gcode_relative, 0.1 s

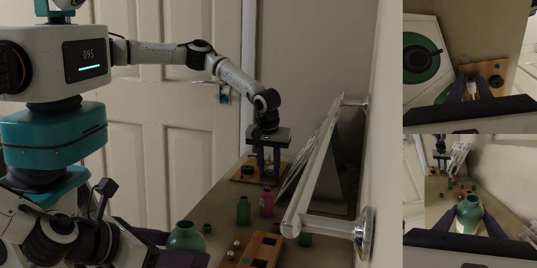R 485 -289 100, 55 72 -43, 79 -61 0, 73. L 579 296 28, 3 26 -97, -99 13 0, 35. Base. Camera 674 -901 503, -25 93 -28, 97 25 -1

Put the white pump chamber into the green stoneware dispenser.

T1 G91 G1 X0.1 Y2.0 Z22.4 A0.0 B0.0 C0.0 S63.2
T2 G91 G1 X0.0 Y0.0 Z0.0 A0.0 B0.0 C0.0 S24.7
